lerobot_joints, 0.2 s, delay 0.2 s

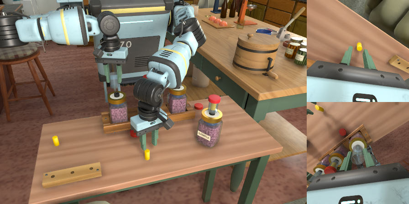R joints 122 38 -89 129 -81 91 -66, 357 -124 218, 1 0 -100, -38 -92 0, 33. L joints 115 -11 -121 45 115 -70 67, 582 -48 69, 0 -1 -100, 28 -96 1, 32. Torso joints 438. Base. Camera 1166 -198 627, -81 23 -54, 27 96 0
{"right_j1.pos": 121.8, "right_j2.pos": 37.8, "right_j3.pos": -88.6, "right_j4.pos": 128.8, "right_j5.pos": -81.0, "right_j6.pos": 91.0, "right_j7.pos": -66.4, "right_grip.pos": 30, "left_j1.pos": 115.2, "left_j2.pos": -10.8, "left_j3.pos": -120.6, "left_j4.pos": 45.3, "left_j5.pos": 114.6, "left_j6.pos": -69.8, "left_j7.pos": 67.1, "left_grip.pos": 29, "t1.pos": 437.9, "forward.pos": 0.0, "left.pos": 0.0, "turn_left.pos": 0.0}

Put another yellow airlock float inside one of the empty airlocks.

{"right_j1.pos": 121.5, "right_j2.pos": 36.6, "right_j3.pos": -88.9, "right_j4.pos": 129.5, "right_j5.pos": -81.2, "right_j6.pos": 90.4, "right_j7.pos": -64.6, "right_grip.pos": 19, "left_j1.pos": 115.2, "left_j2.pos": -10.8, "left_j3.pos": -120.7, "left_j4.pos": 45.4, "left_j5.pos": 114.5, "left_j6.pos": -69.6, "left_j7.pos": 67.1, "left_grip.pos": 29, "t1.pos": 437.8, "forward.pos": 0.0, "left.pos": 0.0, "turn_left.pos": 0.0}
